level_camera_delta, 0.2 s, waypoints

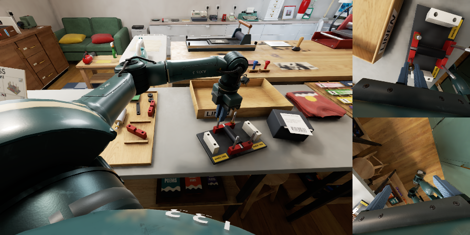R 463 234 -105, -1 100 -1, -16 -1 -99, 110. L 172 386 432, 0 100 0, 32 0 -95, 15. Base. Head 41 42. Camera 1328, 0 67 74, 100 0 0

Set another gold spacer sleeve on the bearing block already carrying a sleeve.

R500500500 L500519500500500500495 B500500500
